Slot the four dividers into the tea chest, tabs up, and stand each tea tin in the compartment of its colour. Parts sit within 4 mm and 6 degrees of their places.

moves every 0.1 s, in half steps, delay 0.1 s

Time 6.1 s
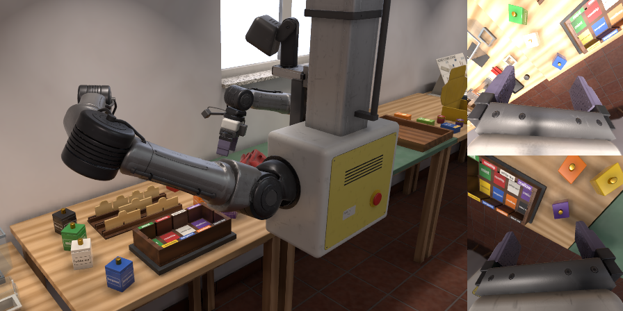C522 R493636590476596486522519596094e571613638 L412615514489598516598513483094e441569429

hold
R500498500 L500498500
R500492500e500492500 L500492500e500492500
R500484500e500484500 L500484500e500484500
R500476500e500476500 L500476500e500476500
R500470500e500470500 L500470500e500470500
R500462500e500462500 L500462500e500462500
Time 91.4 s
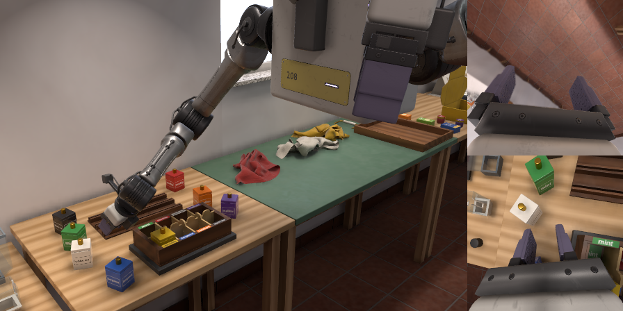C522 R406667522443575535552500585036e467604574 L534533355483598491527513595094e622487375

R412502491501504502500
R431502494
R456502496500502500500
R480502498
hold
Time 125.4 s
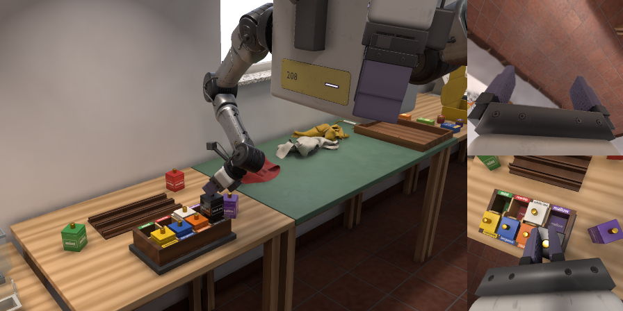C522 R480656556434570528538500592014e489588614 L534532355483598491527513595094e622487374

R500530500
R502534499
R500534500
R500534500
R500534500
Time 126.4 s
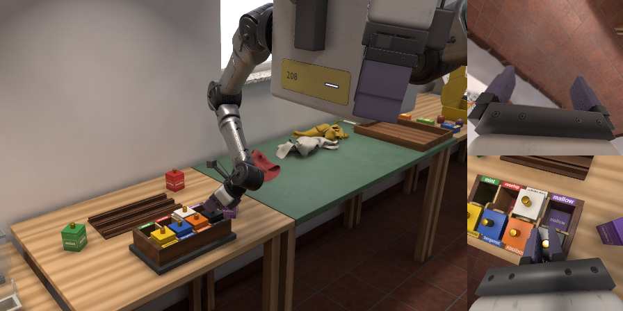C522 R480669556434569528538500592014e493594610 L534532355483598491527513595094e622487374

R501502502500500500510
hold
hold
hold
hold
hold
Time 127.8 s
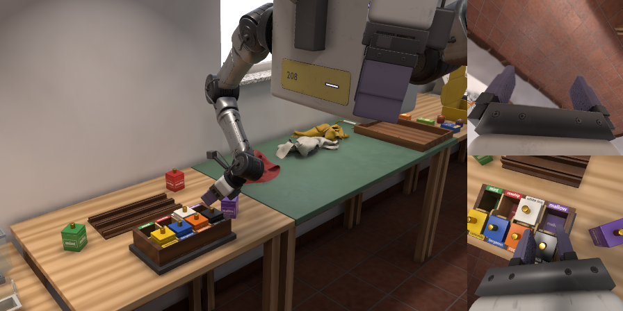C522 R478662563433570527537500593036e488583617 L534532355483598491527513595094e622487374

R459506593499492498500
R458506594499492498500
R459506596500492500500
R460506595500492500500
R460506595501492497500
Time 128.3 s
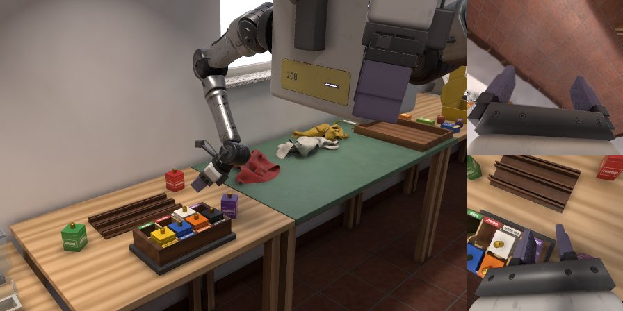C522 R468663585432570522531500595036e480567622 L534532355483598491527513595094e622487374

R459504596501492497500
R459506596499492498500
R460506595499492498500
R460506595500492500500
R460506595500492500500
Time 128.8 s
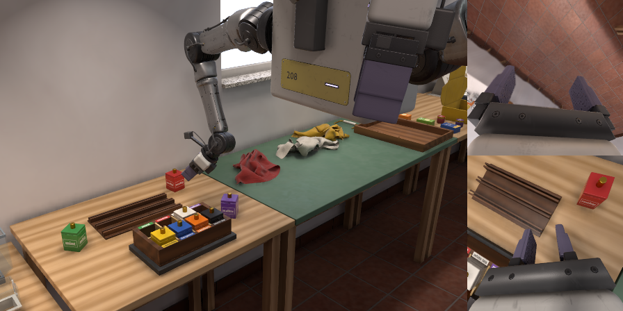C522 R458665610432571517524500597036e474554624 L534533355483598491527513595094e622487374

R462506594501492497500
R461504592501494497500
R462504589500494500500
R465506583500494500500
R474504563
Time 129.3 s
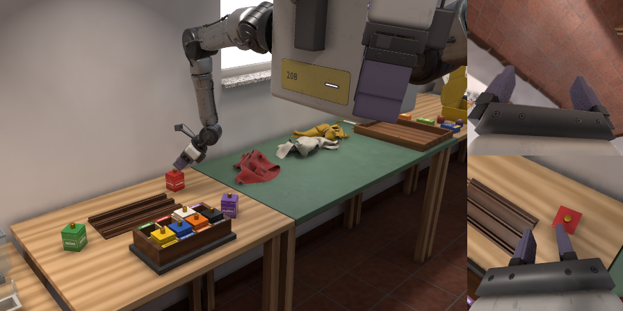C522 R447666635431572512517500599036e474552624 L534532355483598491527513595094e622487374

R481502543
R491502521
R497500506
hold
R500500500500498500500
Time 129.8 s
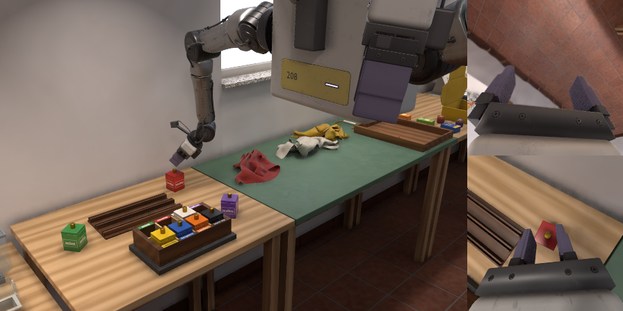C522 R443667646431572511516500599036e475554624 L534532355483598491527513595094e622487374

R500500500
hold
R497502499
R489514502
R483526503
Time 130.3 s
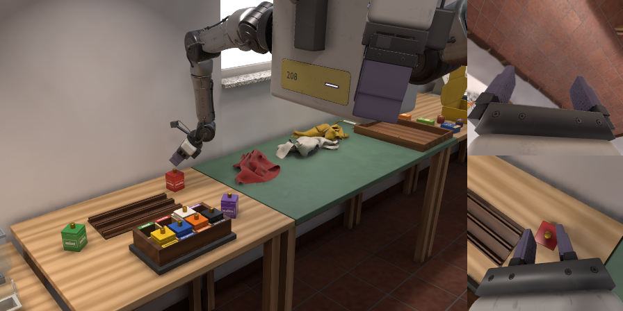C522 R443667646431572510515500599036e475554624 L534532355483598491527513595094e622487374

R483530503
R488528503
R494526501
R498522501502502499500
R500514500
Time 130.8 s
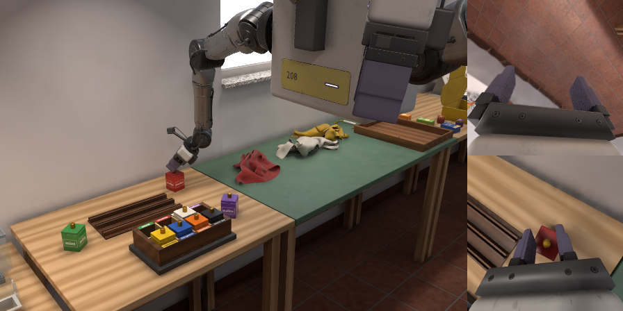C522 R439675646431572510515500599036e479563623 L534532355483598491527513595094e622487374

R500504500500500500500
R500500500
hold
R500500500500500500464
hold
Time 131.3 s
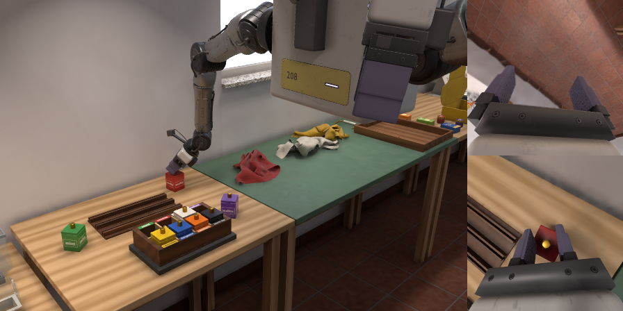C522 R439676646431572511515500599036e479563623 L534532355483598491527513595094e622487374

hold
hold
hold
hold
hold
hold
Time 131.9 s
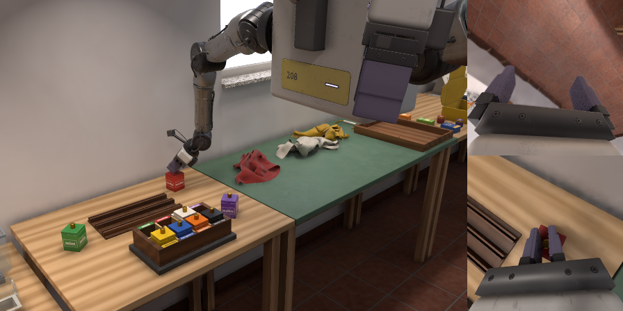C522 R439676646431572511515500599014e479563623 L534532355483598491527513595094e622487374

R500496500
R499480498
R499464491
R501462469
R503468442500502500500
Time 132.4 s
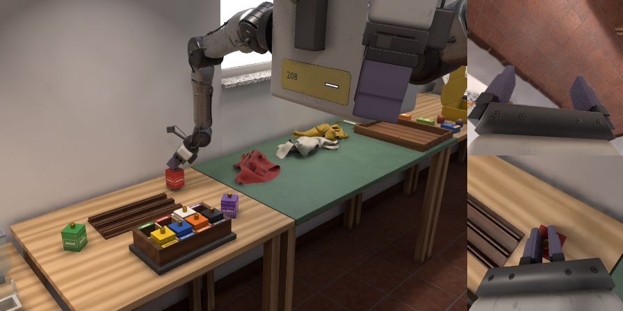C522 R439670644431572511515500599014e476557624 L534533355483598491527513595094e622487374

R507470417
R506468404500504500500
R506468399
R507468396498502501500
R508468398498502501500
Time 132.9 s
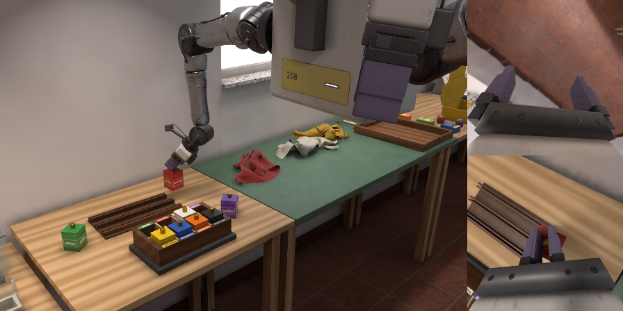C522 R441663622432572513518499598014e470549623 L534532355483598491527513595094e622487374

R507468396500504500500
R507468396500504500500
R507468396500504500500
R508468398498504501500
R507468396
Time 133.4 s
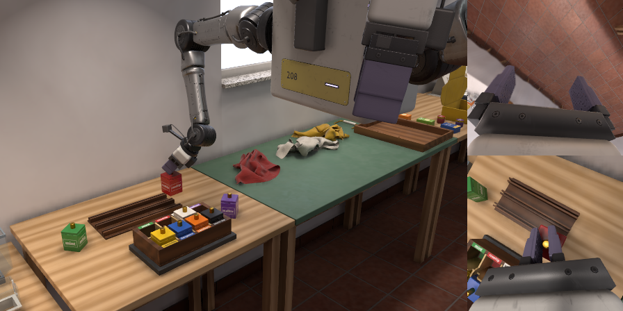C522 R443654594432572516522499598014e467546621 L534533355483598491527513595094e622487375

R507468396500502500500
R507468396500504500500
R507468396
R508470398498504501500e505564481
R507476401
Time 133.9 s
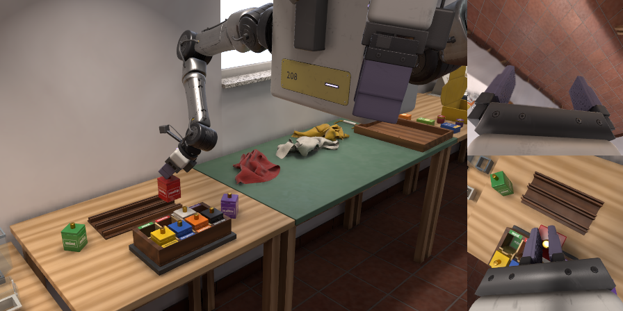C522 R445645567433572517525500597014e469556620 L534532355483598491527513595094e622487375

R506486406500502500500
R506516427
R506544450
R502550476
R500540493
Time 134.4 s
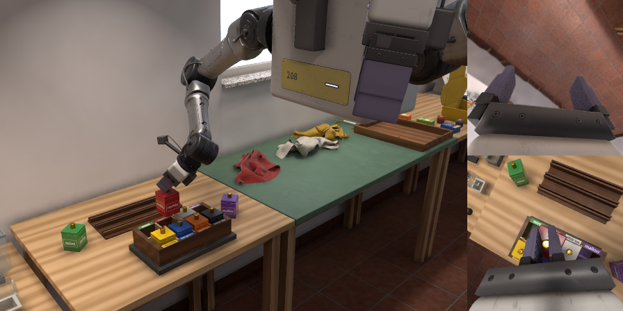C522 R447649547433572519526499596014e472577612 L534532355483598491527513595094e622487375

R500522500
hold
R500500500
hold
hold
hold
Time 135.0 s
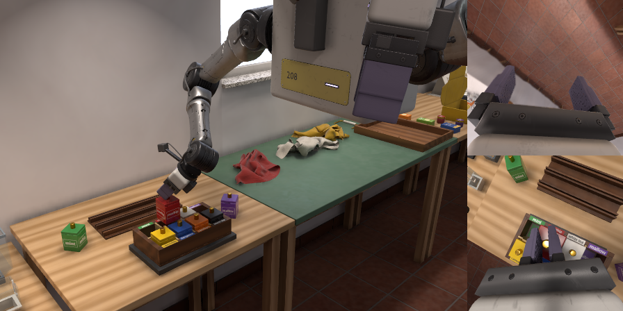C522 R447653547433572518526500597014e474581610 L534532355483598491527513595094e622487374

R500506500
R499514503
R501520502
R501524502
R500528500
R500530500
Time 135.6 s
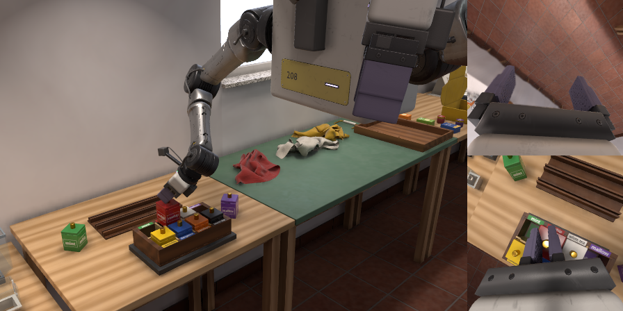C522 R446657547433572518526500597014e475583610 L534533355483598491527513595094e622487374

R500532500
R500534500
R501534497
R500532500
R500526500
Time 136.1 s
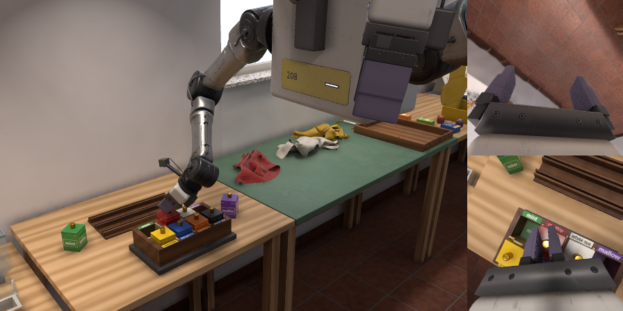C522 R446667547433572518526500597014e477589607 L534532355483598491527513595094e622487374

R500518500
R500508500
hold
hold
R500500500
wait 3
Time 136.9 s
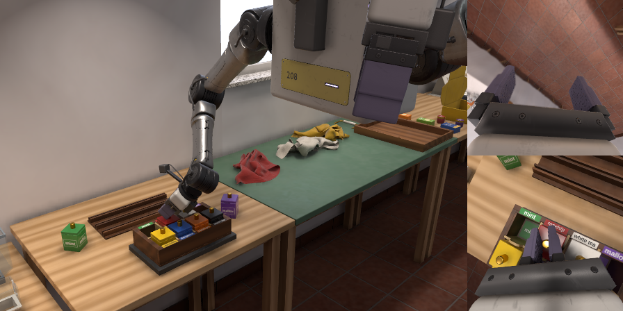C522 R446670547433572518526500597014e478590606 L534533355483598491527513595094e622487374

R500500500500500500510
hold
hold
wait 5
R502482499500500500512
R496466498500498500500
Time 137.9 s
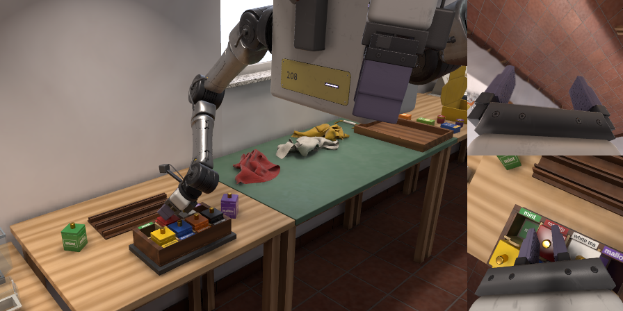C522 R446670547433572518526500597024e478590606 L534532355483598491527513595094e622487374

R461474497500492500500
R425490495498486501500
R402498495500480500500
R398502495500478500500
R393504495500476500500
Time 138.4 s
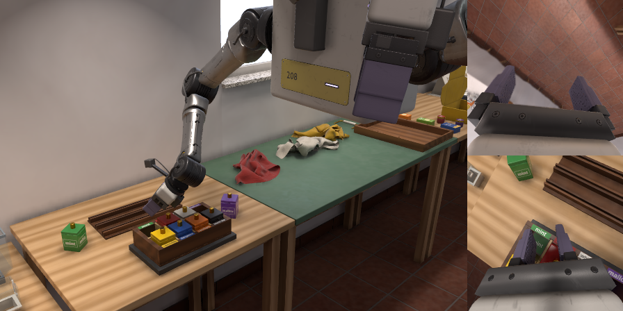C522 R431665546431572510515500599036e470583606 L534532355483598491527513595094e622487374

R395504494500474500500
R395502494500474500500
R395502494500474500500
R395504494500476500500
R398504495500476500500
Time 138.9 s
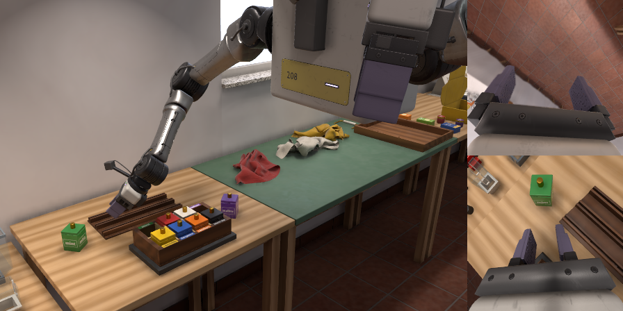C522 R405666545431572496494500600036e464580603 L534533355483598491527513595094e622487374

R400504496500478500500
R407502496500480500500
R428502496498486501500
R451500496498492501500
R478502499500496500500
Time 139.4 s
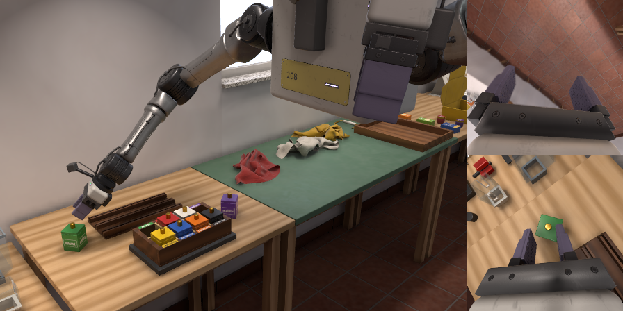C522 R379667543432572482475500597036e455581593 L534532355483598491527513595094e622487374

hold
hold
hold
R500500500
hold
R495506499
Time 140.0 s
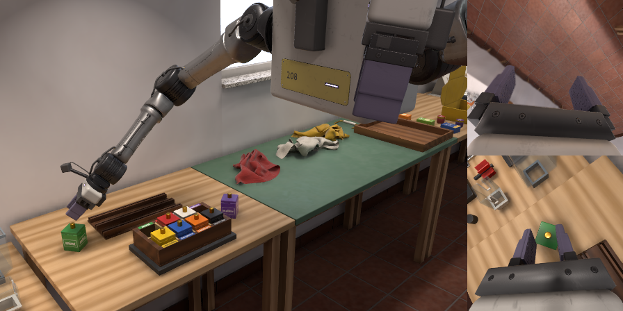C522 R377667543433572482474500596036e455581592 L534532355483598491527513595094e622487374

R486520496
R482530497
R485530495499500498500
R489526497
R496524500
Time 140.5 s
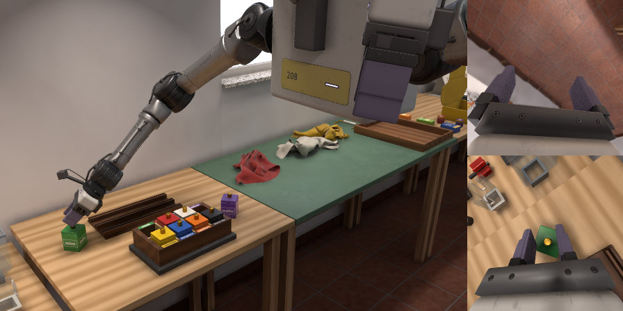C522 R373674542433572482474500597036e454585585 L534532355483598491527513595094e622487374

R500520500
hold
hold
hold
hold
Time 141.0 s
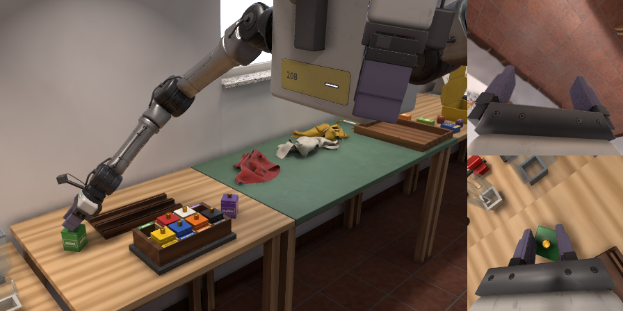C522 R373676542433572482474500597036e454587584 L534532355483598491527513595094e622487374

R500500500500500500464
R500500500
hold
hold
hold
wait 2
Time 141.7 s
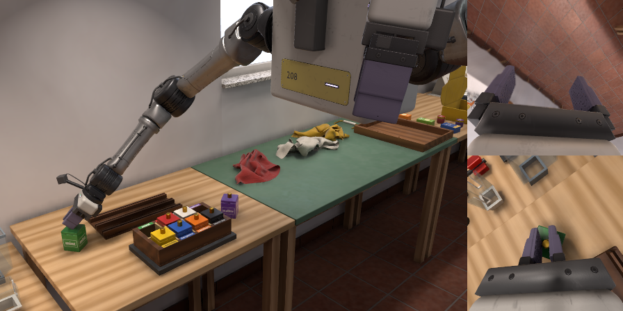C522 R373676542433572482474500597015e454587584 L534532355483598491527513595094e622487374

hold
R500490500
R502470499
R509454499500504500500
R528448500500510500500
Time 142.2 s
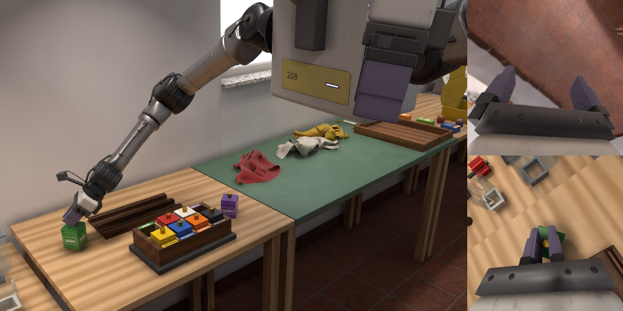C522 R374671542433572482475500597014e454583588 L534532355483598491527513595094e622487374

R554454497500516500500
R577462492500522500500
R588466493500526500500
R594464491500530500500
R597464492500532500500
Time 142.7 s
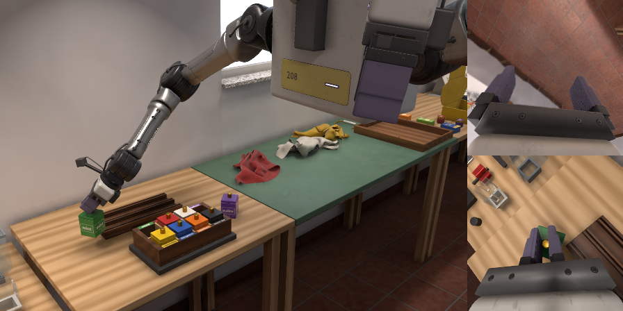C522 R394660541431572497495500600014e459578599 L534533355483598491527513595094e622487374

R597466492500534500500
R597466492500534500500
R599466491500534500500
R597468492500532500500
R594468491500528500500
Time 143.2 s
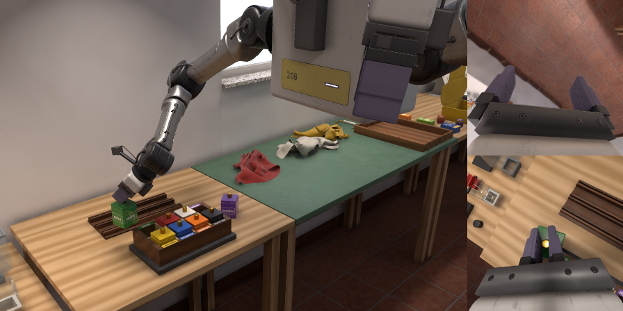C522 R420650539433572517525500597014e463580603 L534532355483598491527513595094e622487374

R583480491500524500500
R566500494500518500500
R544520495500512500500
R520530498
R503526498
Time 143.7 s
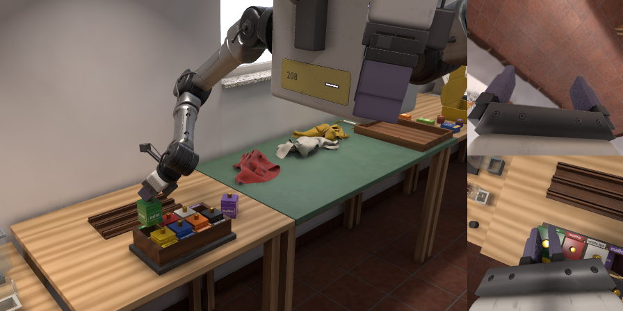C522 R435651537436572527539500592014e468587601 L534533355483598491527513595094e622487374

hold
R500504500
hold
hold
R501500502
R499502503
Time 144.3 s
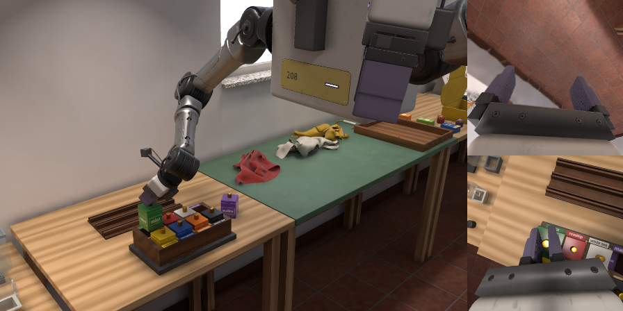C522 R435653537436572526539500592014e468587600 L534532355483598491527513595094e622487374

R499508503
R500514500
R500518500
R500522500
R500526500
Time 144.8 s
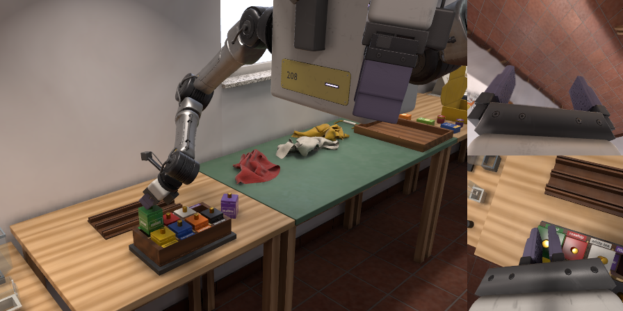C522 R435656538436572527539500592014e469588600 L534532355483598491527513595094e622487374

R500530500
R500532500
R500534500
R500536500
R502534499
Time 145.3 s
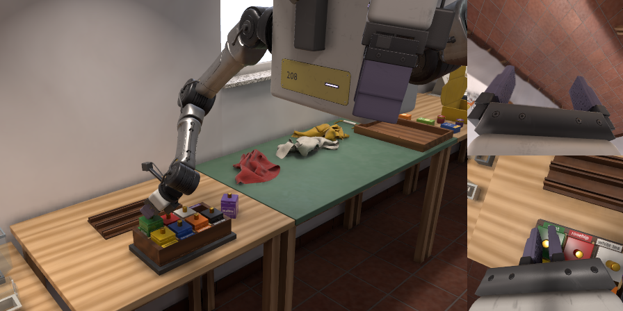C522 R435665538436572527539500592014e470592597 L534533355483598491527513595094e622487374

R500526500
R500516500
R500508500
hold
hold
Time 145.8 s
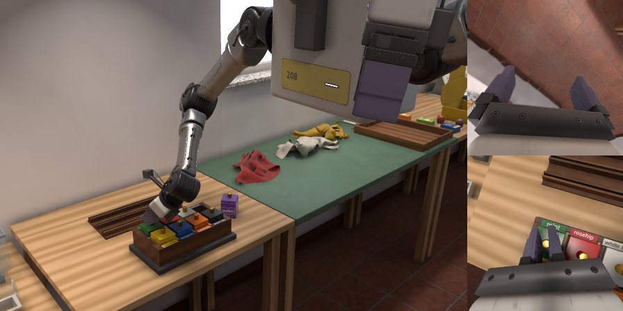C522 R435670538436572527539500592014e472595596 L534533355483598491527513595094e622487374

R500500500
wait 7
R500500500500500500510
hold
hold
hold
hold
hold
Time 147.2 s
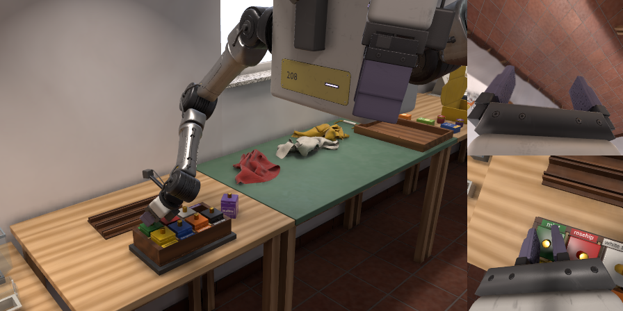C522 R435670538436572527539500592024e472595596 L534532355483598491527513595094e622487374

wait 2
R504480500500500500512
R510462501500502500500
R526450517499508498500
R546452536499518498500
R563470556501526497500
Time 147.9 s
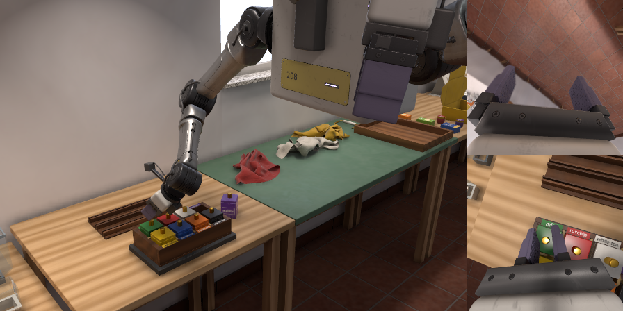C522 R438663539437572528541501591024e471592599 L534532355483598491527513595094e622487374

R572492567501534497500
R575504570499538498500
R573504569499538498500
R569504566499536498500
R568504565499536498500
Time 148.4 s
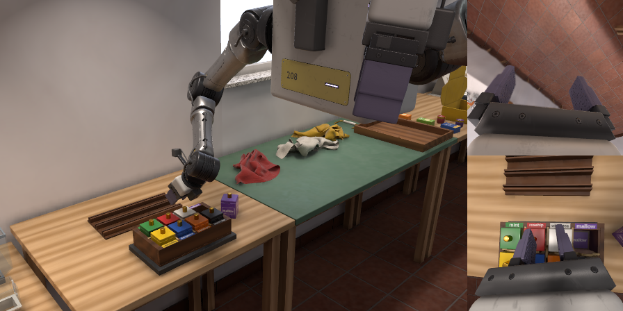C522 R456659556449574544566500575036e478588608 L534532355483598491527513595094e622487374

R569504564499538498500
R568504562499538498500
R569504564499538498500
R569504564499536498500
R573502566499536498500
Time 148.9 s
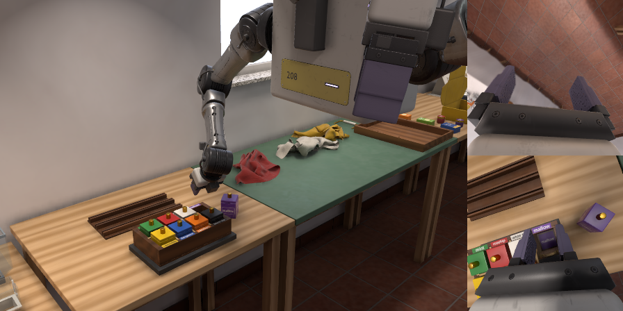C522 R475660573468575557587500549036e485583616 L534532355483598491527513595094e622487374

R574504568497536499500
R573510566497534499500
R567518560499530498500
R546528540500520500500
R520534518
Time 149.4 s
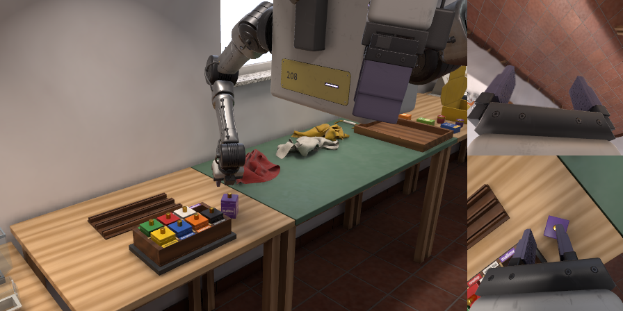C522 R495663591489576563598500517036e492575623 L534533355483598491527513595094e622487374

R504524502
hold
R500500500
hold
R501502502
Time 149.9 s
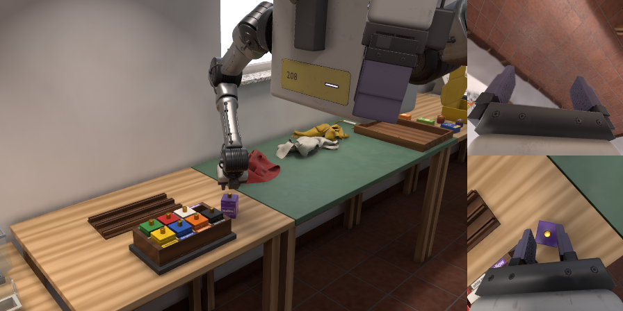C522 R496667592490576564599500516036e494577623 L534532355483598491527513595094e622487374

R499512510499500498500
R498524520
R496528521
R498528513
R499526505
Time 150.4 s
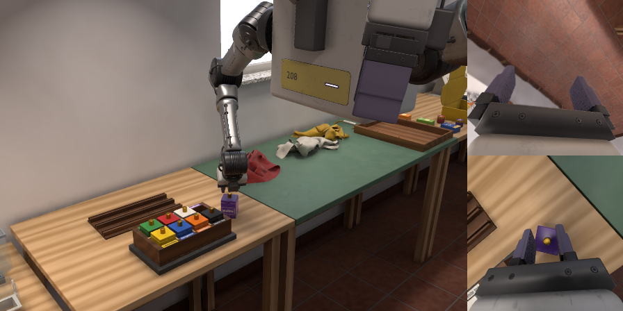C522 R496673596490577563599500516036e494578622 L534533355483598491527513595094e622487374

R499522503
R499514503
hold
R500500500
hold
R500500500500500500464
